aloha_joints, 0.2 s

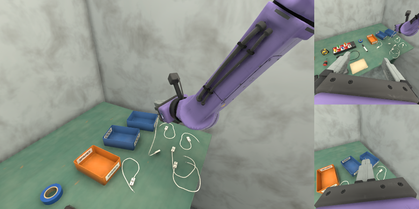R joints 148 -10 -21 132 56 49 141, 424 -517 261, 29 -88 -38, -89 -39 23, 0. L joints 127 51 71 121 100 34 -15, 488 5 402, 40 -75 -52, -92 -36 -19, 94. Torso joints 779. Camera 516 -59 540, -16 -85 -51, -98 18 0
[2.215, 0.893, 1.233, 2.106, 1.753, 0.589, -0.266, 1.00, 2.590, -0.169, -0.358, 2.300, 0.985, 0.857, 2.453, 0.00, 0.779]

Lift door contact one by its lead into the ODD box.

[2.215, 0.893, 1.233, 2.106, 1.753, 0.589, -0.265, 1.00, 2.590, -0.169, -0.358, 2.300, 0.985, 0.856, 2.453, 0.00, 0.779]
